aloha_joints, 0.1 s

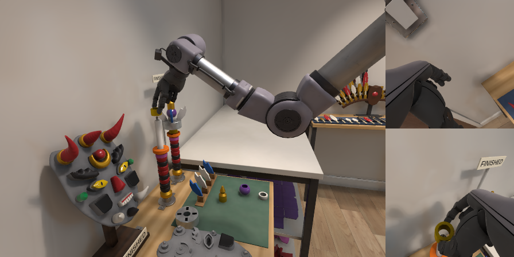R joints 36 5 90 -6 -88 54, 658 -326 361, 27 32 -91, 66 -74 -7, 19, tips 14 21 124, 22 65 125, 5 45 63, -12 43 56, -28 40 51. L joints 25 25 92 25 -80 1, 592 424 282, 0 0 -100, -100 0 0, 96, tips 15 12 123, 26 -105 124, 5 -106 125, -16 -106 122, -40 -102 103. Torso joints 650. Base. Camera 307 264 500, 35 -89 -30, -94 -34 -6
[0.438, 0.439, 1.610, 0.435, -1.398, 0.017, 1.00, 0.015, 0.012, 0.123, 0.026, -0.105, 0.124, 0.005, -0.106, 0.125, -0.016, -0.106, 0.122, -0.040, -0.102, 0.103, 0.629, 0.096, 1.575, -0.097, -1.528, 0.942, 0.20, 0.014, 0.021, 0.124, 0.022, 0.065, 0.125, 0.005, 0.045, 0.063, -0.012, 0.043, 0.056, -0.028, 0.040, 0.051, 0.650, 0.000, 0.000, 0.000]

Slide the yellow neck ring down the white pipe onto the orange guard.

[0.437, 0.439, 1.610, 0.436, -1.398, 0.017, 1.00, 0.015, 0.012, 0.123, 0.026, -0.105, 0.124, 0.005, -0.106, 0.125, -0.016, -0.106, 0.122, -0.040, -0.102, 0.103, 0.617, 0.101, 1.566, -0.085, -1.510, 0.950, 0.04, 0.019, 0.038, 0.120, 0.021, 0.049, 0.120, 0.005, 0.045, 0.062, -0.012, 0.043, 0.056, -0.028, 0.041, 0.050, 0.650, 0.000, 0.000, 0.000]
